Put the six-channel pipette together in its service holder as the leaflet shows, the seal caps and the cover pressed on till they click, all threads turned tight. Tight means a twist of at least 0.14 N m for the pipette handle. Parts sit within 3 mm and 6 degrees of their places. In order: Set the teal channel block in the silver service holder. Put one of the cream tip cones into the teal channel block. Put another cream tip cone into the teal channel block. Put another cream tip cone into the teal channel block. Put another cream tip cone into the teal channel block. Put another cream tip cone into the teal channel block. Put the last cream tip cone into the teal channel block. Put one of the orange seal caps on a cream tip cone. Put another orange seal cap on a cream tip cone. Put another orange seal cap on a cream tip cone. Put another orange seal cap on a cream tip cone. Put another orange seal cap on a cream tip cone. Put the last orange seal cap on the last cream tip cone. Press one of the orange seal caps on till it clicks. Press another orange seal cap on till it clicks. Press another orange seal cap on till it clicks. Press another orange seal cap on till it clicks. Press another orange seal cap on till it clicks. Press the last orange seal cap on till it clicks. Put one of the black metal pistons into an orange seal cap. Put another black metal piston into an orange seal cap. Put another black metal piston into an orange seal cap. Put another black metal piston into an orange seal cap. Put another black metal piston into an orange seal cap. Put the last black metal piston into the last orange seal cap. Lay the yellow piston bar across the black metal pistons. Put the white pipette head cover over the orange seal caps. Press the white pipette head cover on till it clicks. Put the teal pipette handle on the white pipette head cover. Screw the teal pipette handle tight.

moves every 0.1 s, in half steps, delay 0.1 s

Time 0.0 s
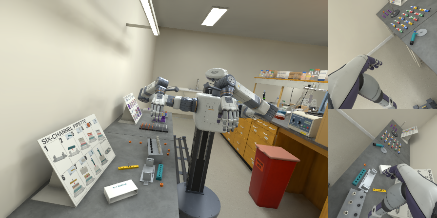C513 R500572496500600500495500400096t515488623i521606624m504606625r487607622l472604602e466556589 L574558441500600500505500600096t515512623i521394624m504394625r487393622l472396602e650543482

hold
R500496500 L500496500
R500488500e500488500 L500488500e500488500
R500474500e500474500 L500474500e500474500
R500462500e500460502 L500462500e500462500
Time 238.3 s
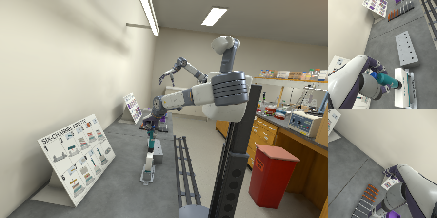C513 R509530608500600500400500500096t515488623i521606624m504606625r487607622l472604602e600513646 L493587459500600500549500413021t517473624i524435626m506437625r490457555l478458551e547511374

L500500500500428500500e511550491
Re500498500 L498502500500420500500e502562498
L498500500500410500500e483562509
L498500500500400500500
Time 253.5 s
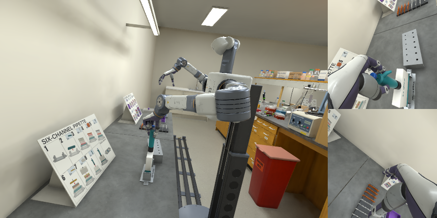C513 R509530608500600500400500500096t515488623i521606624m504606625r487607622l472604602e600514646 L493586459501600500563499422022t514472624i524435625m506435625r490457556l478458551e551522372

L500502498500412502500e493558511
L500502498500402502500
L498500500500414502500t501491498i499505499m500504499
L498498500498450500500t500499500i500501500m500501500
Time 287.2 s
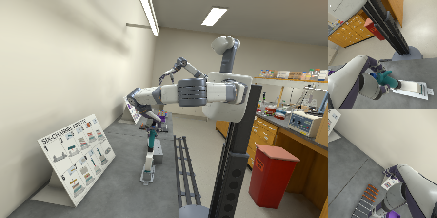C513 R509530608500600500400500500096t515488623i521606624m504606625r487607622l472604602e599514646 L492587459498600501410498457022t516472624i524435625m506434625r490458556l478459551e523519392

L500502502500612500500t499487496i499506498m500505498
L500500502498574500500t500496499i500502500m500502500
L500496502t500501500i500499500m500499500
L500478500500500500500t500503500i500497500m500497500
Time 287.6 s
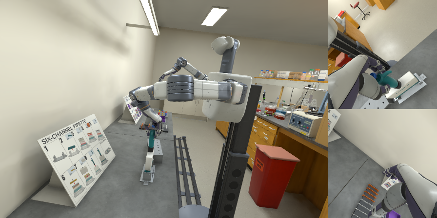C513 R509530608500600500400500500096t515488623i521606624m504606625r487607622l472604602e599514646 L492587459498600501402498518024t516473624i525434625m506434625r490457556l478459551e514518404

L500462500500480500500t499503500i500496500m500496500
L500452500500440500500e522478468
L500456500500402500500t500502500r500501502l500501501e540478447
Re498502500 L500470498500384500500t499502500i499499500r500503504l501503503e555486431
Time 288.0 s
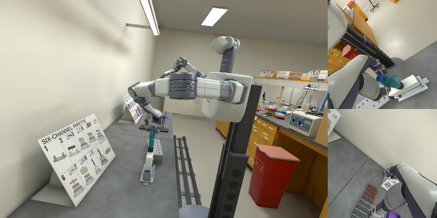C513 R509530608500600500400500500096t515488623i521606624m504606625r487607622l472604602e600514646 L492579459498600500400498492031t516476624i525430625m506430625r490457556l478459551e516516401

L500488498502384500500r500502506l501502505e561502429
L500496498502386500500m500499500e567502430
L500502498502386500500l500501503
L500502500500384500500r500500502l500500502
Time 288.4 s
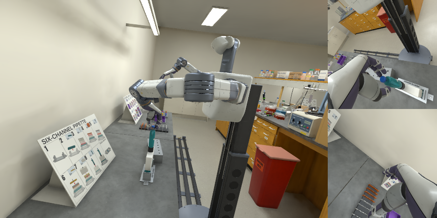C513 R509530608500600500400500500096t515488623i521606624m504606625r487607622l472604602e600514646 L492577459499600499445498416033t515477624i524429625m506429625r490460562l479461557e532514384

L500500502500388500500r500500502e580490441
L502500500502394502500r500500502l501500502
L502500500502404502500r500500502e560474467
L502500500502410500500l500500501
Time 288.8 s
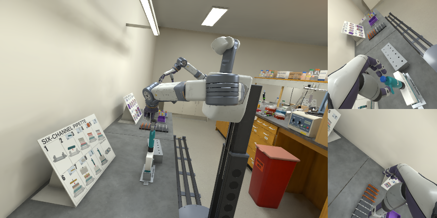C513 R509530608500600500400500500096t515488623i521606624m504606625r487607622l472604602e599514646 L492577459499600498516498401033t515477624i524429625m506429625r490460565l479462559e546512375

L500498500500418500500r500500501
L500500502500424500500
L500500502500426500500e511518491
L500502500500422500500e502540496
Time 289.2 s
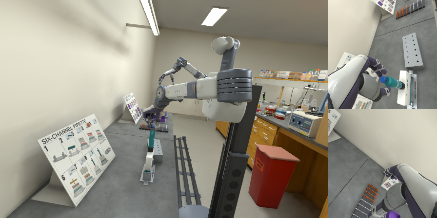C513 R509530608500600500400500500096t515488623i521606624m504606625r487607622l472604602e599514646 L492577459500600498560498420033t515477624i524429625m506429625r490460566l478462559e550509373

L500502498500418500500e490548501
Re498502500 L498508498500410502500e471556512
L496518500500398502500t500499500i500501500m500501500e444556531
L498536502500416502500t500495500i500505500m500505500
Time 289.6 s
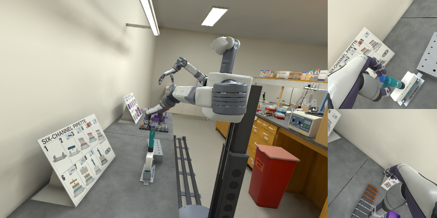C513 R509529608500600500400500500096t515488623i521606624m504606625r487607622l472604602e599514646 L493578459501600499594498467033t515477624i524429625m506429625r490460566l478462559e548518374

L498552502500454500500
L500548500t500495500i500505500m500505500
L502530498t500501500i500505500m500505500
Lt500496499i500501500m500501500
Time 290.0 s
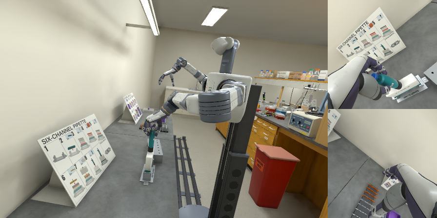C513 R509530608500600500400500500096t515488623i521606624m504606625r487607622l472604602e599514646 L492586459502600499600498496025t515474625i524434626m506434625r490460566l478462559e540526378

Lt501488497i499503498m500503498r500500498l501499498
Lt501481495i499506498m500505498r500500497
L498502500i499508497m500507497r500500497l501499497
Li499509498r500500497
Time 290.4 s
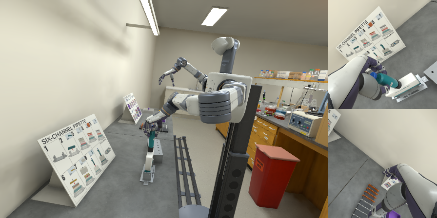C513 R509530608500600500400500500096t515488623i521606624m504606625r487607622l472604602e599514646 L493587459502600499600498496023t515472624i524434625m506435625r490460563l479460557e540526378

L500502500500510500500r500500497l500500498
L500502500500546500500t501489498i499507499m500505499r500500497l500500498
L500502500500582500500t501487497i499507498m500505498r500500497l500500498e555478465
L500502500500596500500t502485496i499508498m500506498r500499497l500499498
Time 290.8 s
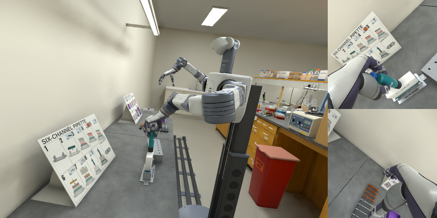C513 R509530608500600500400500500096t515488623i521606624m504606625r487607622l472604602e599514646 L492587459502600499597498477023t515473624i524434625m506435625r490460560l479460555e543526377

Re502500500 L500502500500592500500t502483495m500507498l500499498e531466483
Re500502500 L500502500502584500500r500499498l500499498e510458495
L498502500502580500500i498509497r500499498
L498502500502576500500l500499499
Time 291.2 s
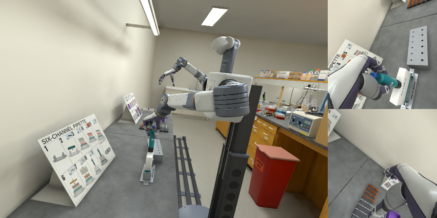C513 R509530608500600500400500500096t515488623i521606624m504606625r487607622l472604602e600514646 L493587459501600498565498424022t516472624i524434625m506435625r490459557l478459552e549519373

L498502500500576500500
L500502500500580500500i499509498r499498499
L500502500500586500500e462506523
L500502502500594500500
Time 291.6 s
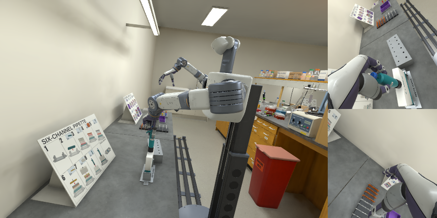C513 R509530608500600500400500500096t515488623i521606624m504606625r487607622l472604602e600514646 L492587459499600498517498401022t516472624i524434625m506435625r490457556l478458551e546518375

L500502502500604498500
L500502500500612498500e422508556
L500502500500616500500t500484495
L500502500500616500500
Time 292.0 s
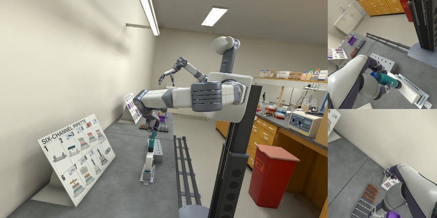C513 R509530608500600500400500500096t515488623i521606624m504606625r487607622l472604602e599514646 L492587459498600499448499415022t516472624i524434625m506435625r490457556l478458551e533520383

L500502500500616500500e428500574
L500502500498614500500
L500502500498614500500t499485496
L500500500498588500500t500493498i499504499m500503499
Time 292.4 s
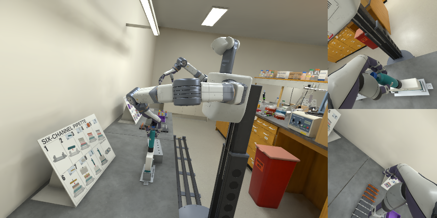C513 R509530608500600500400500500096t515488623i521606624m504606625r487607622l472604602e599514646 L492587459498600501402499478022t516472624i524434625m506435625r490457556l478458551e520520396

L500498498498544500500t501500500i500499500m500499500e482492526
L500486498500508500500t500502500i500497500m500498500
L500468498500490500500t500504500i500496500m500496500
L500454500500458500500
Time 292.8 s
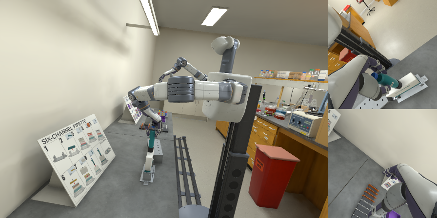C513 R509530608500600500400500500096t515488623i521606624m504606625r487607622l472604602e599514646 L492585459499600501400499506027t516474624i524431626m506433626r490457556l478458551e515519403

L500452500500416502500m500497500r500501501l500500501e538480449
L500464500500388500500t499501500r500502504l501502503e553484434
L500482498500384500500r500501503l501503504e563492429
L500496498502388500500r500501506l500501504e570500428
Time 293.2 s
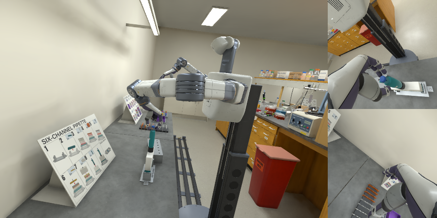C513 R509530608500600500400500500096t515488623i521606624m504606625r487607622l472604602e600514646 L492577460498600499413498451032t516477624i524429626m506430625r490458558l478460553e522515394

L500500498502390500500l500500503
L500500500502390500500l500500503
L500500500500390500500r500500502e580492441
L502500500500394502500r500500502l501500502
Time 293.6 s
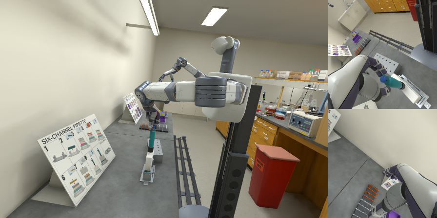C513 R509530608500600500400500500096t515488623i521606624m504606625r487607622l472604602e599514646 L492577459499600498472498404033t515477624i524429626m506429625r490459563l478461558e536516381

L502500500502402502500
L500500502502412502500r500500501l501500501e546486476
L500500500502416500500r500501501
L500500502500420500500
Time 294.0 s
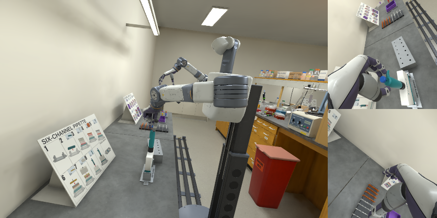C513 R509530608500600500400500500096t515488623i521606624m504606625r487607622l472604602e599514646 L492577459499600498537498407033t515477624i524429626m506429625r490459565l479461559e548513374

L500500502500420500500e511508491
L500500500500420500500e500530496
L500500498500416500500e486546503
Re498504500 L498510498500408500500e465550517
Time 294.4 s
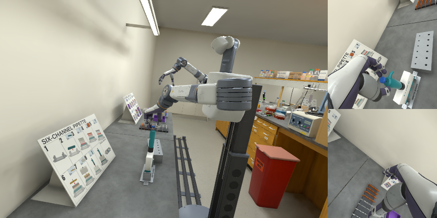C513 R509530608500600500400500500096t515488623i521606624m504606625r487607622l472604602e600513646 L493577459501600498581498441033t515477624i524429626m506429625r490460566l479461559e550515373

L496522500500398500500t500498500i500503500m500503500
L496536502500422502500t500495500i500506500m500505500
L498552502500462502500i500506500m500505500
L502546500t500496500i500506500m500505500
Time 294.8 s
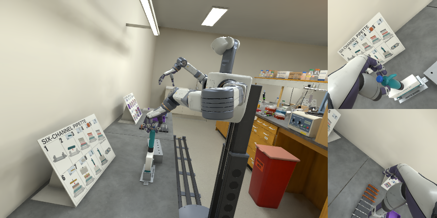C513 R509530608500600500400500500096t515488623i521606624m504606625r487607622l472604602e599514646 L492582459501600500600499494026t515474624i524433626m506433626r490460566l479461559e541523377

L502526498t500502500i500501500m500503500
L500510498t500494499i499503499m500502499
Lt501486497i499505498m500504498r500500497l500500498
Lt501481495i499508498m500507497
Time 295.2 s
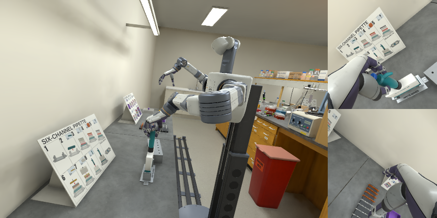C513 R509530608500600500400500500096t515488623i521606624m504606625r487607622l472604602e599514646 L492587459501600500600499496024t515474624i524435626m506435625r490460566l479461559e540526378

Li499508498r500500497l501500497
Lt501482495i499509497m500508497r500500497
L500502498500512500500t502480494i498511497m499510497l501499498
L500502500500550498500t502479493m499510496r500500497l500500498
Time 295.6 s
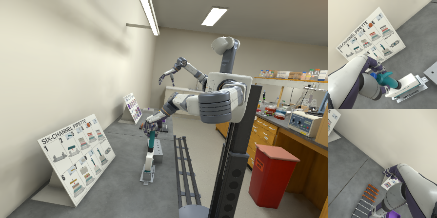C513 R509530608500600500400500500096t515488623i521606624m504606625r487607622l472604602e599514646 L492587459501600499600499495022t515473624i524436625m507435625r490460562l479461556e540526378

L500502500500584498500t502478493i498511497l500500498e554478468
L500504498500596500500r500499497l500500498e544458472
Re498502500 L500504498500594500500t500479493l500499498e523444486
L498502498500584500500r500499498l500499498e508452497
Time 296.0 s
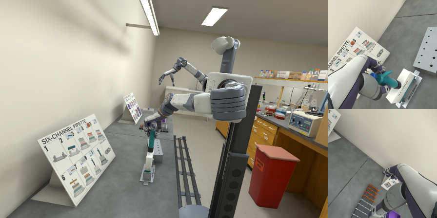C513 R509530608500600500400500500096t515488623i521606624m504606625r487607622l472604602e600514646 L493587459501600498583498444022t517472624i524435626m506436625r490460558l479460553e548522374

Re500500500 L498502500502578500500
L498502500502574500500
L498502498500576500500r500499499l500499499
L498502498500578500500e467502519
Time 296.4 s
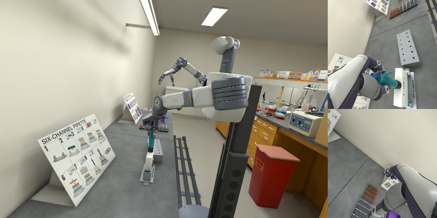C513 R509530608500600500400500500096t515488623i521606624m504606625r487607622l472604602e599514646 L492587459500600498542498409022t517472624i524435626m506436625r490459557l478459552e548515374

L498502500502582500500
L498502500502592500500t499479494r499498499
L498502500500602498500e435514543
L500502502500610498500
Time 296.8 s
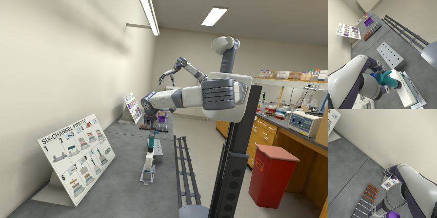C513 R509530608500600500400500500096t515488623i521606624m504606625r487607622l472604602e599514646 L492587459499600499475498403022t516472624i524435626m506436625r490457556l478458551e537517380

L498502502500610500500e423506564
L500502502500612500500
L500502502500608500500e433496570
L500502502500598500500
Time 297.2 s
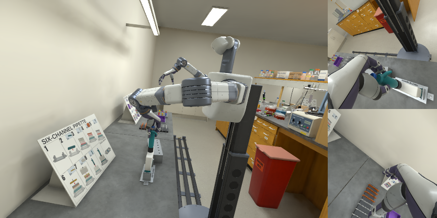C513 R509530608500600500400500500096t515488623i521606624m504606625r487607622l472604602e599514646 L492587459498600500421499439022t516472624i524435626m506436625r489457556l478458551e526518389

L498502502498584500500t498479493m500509497
L500502502498570500500
L500502502498562500500e473496538
L500502500500554500500
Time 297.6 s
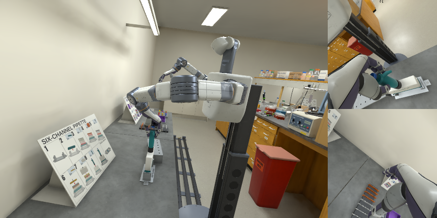C513 R509530608500600500400500500096t515488623i521606624m504606625r487607622l472604602e599514646 L493587459498600501401498490022t516472624i524435626m506436625r489457556l478458551e517518400

L498502502500548500500
L500502502500540500500
L500502500498536500500t495480493i499512496m501508497e488490521
L500502500498526500500
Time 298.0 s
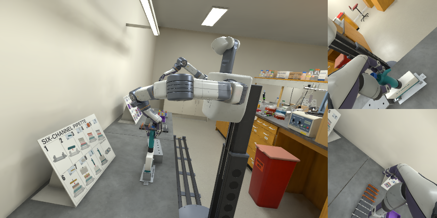C513 R509530608500600500400500500096t515488623i521606624m504606625r487607622l472604602e599514646 L493587459499600502402498521021t519472624i524435626m505437625r489457556l478458551e514517405

L498502500498518500500t493480493
L498502500500512500500
L500502500500510500500
L500502500500510500500t491480493m500507497
